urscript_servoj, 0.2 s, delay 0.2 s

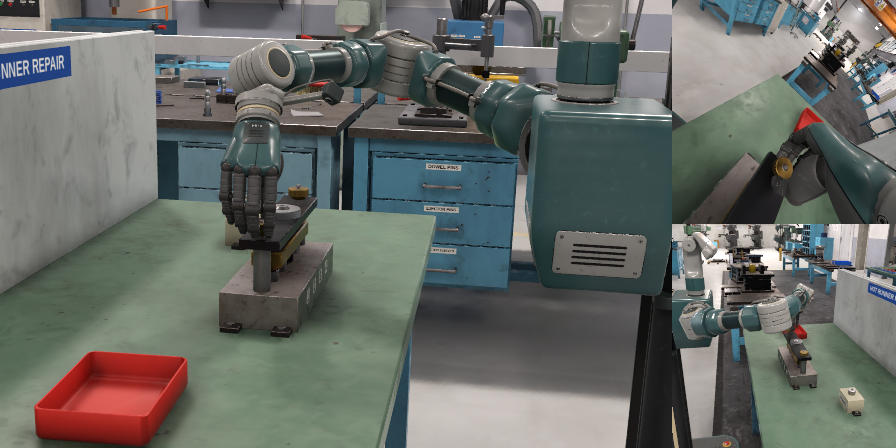R joints 108 40 -99 104 128 -60 -42, 458 7 143, 0 0 -100, -15 99 0, 22, tips 14 28 124, 22 65 125, 4 67 126, -12 60 122, -28 62 110. Torso joints 574. Base. Camera 170 1202 450, 15 -96 -24, -99 -16 2
servoj([1.8867, 0.6941, -1.7251, 1.8085, 2.2335, -1.0529, -0.7370])
rq_move(195)
set_thumb([0.014, 0.028, 0.124])
set_index([0.022, 0.065, 0.125])
set_middle([0.004, 0.067, 0.126])
set_ring([-0.012, 0.060, 0.122])
set_little([-0.028, 0.062, 0.110])
set_torso([0.574])
set_base([0.000, 0.000, 0.0000])

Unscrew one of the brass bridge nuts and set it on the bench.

servoj([1.7531, 0.4265, -1.5909, 1.4385, 2.3803, -1.6740, -1.5802])
rq_move(235)
set_thumb([0.016, 0.046, 0.119])
set_index([0.020, 0.054, 0.122])
set_middle([0.004, 0.057, 0.123])
set_ring([-0.012, 0.061, 0.122])
set_little([-0.027, 0.062, 0.110])
set_base([0.000, 0.000, 0.0002])
